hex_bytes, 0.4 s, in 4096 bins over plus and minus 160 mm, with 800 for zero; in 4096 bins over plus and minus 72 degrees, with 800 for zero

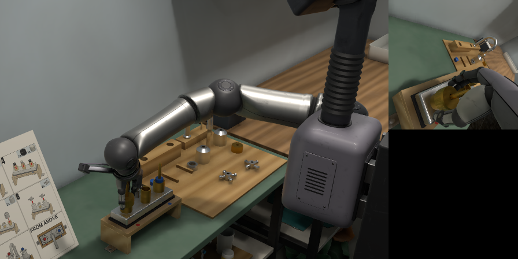R -107 805 1219, 0 100 0, 20 0 98, 47, tips 13 9 104, 20 68 105, 5 69 105, -8 34 55. Base. Camera 928, 3 45 89, 100 -7 0

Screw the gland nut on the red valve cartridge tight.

80D7FF7FD8047FE50569D800800800800800800800800800800800800800800800
